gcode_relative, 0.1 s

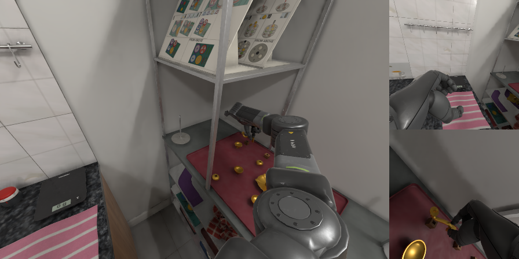R 273 -800 75, -34 1 -94, -21 -97 6, 0, tips 15 36 124, 16 56 125, 6 45 63, -11 43 56, -22 42 51. L 302 317 365, 8 -70 -71, -98 10 -20, 40, tips 15 -20 124, 21 -74 125, 4 -74 125, -12 -75 122, -27 -77 109. Base. Head -47 33. Camera 61 -66 583, 56 -61 -56, -73 -68 1

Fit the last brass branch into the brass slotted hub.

T1 G91 G1 X-17.7 Y4.7 Z0.0 A-1.6 B1.2 C0.3 S0.0
T2 G91 G1 X-0.4 Y-0.1 Z0.1 A0.0 B0.0 C0.0 S39.6
